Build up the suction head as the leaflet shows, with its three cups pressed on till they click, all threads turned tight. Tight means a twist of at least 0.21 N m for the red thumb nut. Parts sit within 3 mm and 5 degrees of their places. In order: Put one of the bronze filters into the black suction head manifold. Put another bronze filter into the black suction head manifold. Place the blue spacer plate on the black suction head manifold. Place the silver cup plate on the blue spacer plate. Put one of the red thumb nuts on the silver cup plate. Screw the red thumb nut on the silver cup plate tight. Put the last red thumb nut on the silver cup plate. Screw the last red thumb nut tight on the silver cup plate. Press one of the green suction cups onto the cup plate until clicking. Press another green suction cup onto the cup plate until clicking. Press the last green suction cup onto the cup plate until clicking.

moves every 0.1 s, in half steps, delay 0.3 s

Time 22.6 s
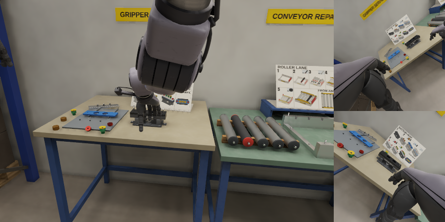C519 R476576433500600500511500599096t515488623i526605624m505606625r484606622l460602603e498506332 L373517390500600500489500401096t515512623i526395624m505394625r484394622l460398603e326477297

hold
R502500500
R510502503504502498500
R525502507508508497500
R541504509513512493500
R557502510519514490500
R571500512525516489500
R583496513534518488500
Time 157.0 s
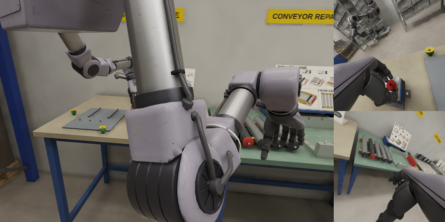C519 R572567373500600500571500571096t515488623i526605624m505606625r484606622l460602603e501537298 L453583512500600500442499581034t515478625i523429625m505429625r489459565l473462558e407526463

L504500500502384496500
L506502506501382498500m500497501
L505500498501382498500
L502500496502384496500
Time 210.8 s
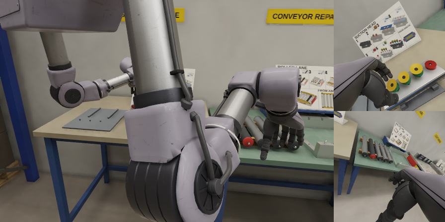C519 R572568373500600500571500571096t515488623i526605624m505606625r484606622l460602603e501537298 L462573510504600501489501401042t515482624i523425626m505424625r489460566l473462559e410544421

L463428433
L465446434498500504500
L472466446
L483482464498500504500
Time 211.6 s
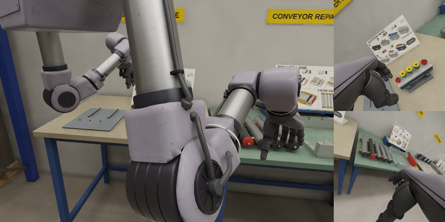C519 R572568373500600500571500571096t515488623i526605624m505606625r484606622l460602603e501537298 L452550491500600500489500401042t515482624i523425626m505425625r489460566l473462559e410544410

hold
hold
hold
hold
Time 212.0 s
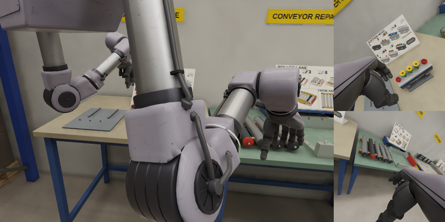C519 R572568373500600500571500571096t515488623i526605624m505606625r484606622l460602603e501537298 L452550491500600500489500401042t515482624i523425626m505425625r489460566l473462559e411544410

hold
hold
hold
hold
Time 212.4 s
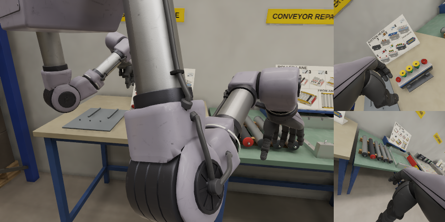C519 R572568373500600500571500571096t515488623i526605624m505606625r484606622l460602603e501537298 L452550491500600500489500401042t515482624i523425626m505425625r489460566l473462559e411544410

hold
hold
hold
hold
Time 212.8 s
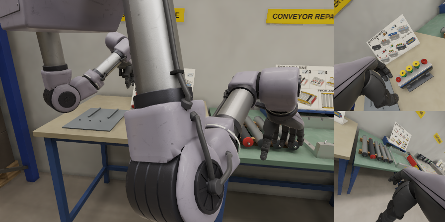C519 R572568373500600500571500571096t515488623i526605624m505606625r484606622l460602603e501537298 L452550491500600500489500401042t515482624i523425626m505425625r489460566l473462559e411544410

done
